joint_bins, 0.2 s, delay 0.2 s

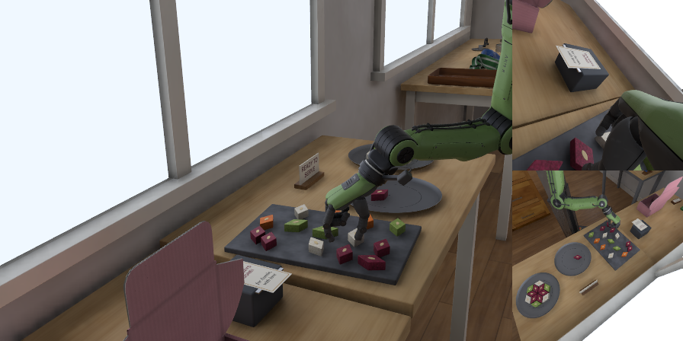R joints -13 16 111 -63 21, 411 -263 70, -1 -5 -100, 97 -24 0, 26, tips 15 18 124, 15 75 125, 7 43 74, -10 40 66. Torso joints 861. Base. Camera 880 728 622, -25 -90 -34, -96 29 -5

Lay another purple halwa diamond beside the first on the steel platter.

128 127 120 137 128 69 128 128 128 128 128 128 128 128 128 128 128 128 128 128 128 128
